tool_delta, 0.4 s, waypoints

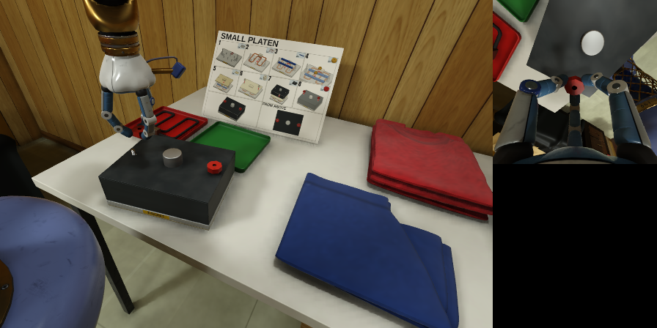R -201 263 451, 1 100 0, -19 0 -98, 25, tips 0 -20 146, 17 10 146, -18 10 146. Camera 416, 4 60 80, 100 -7 0

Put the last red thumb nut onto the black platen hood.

R469494501500500459485t500513494i485490491m515491493
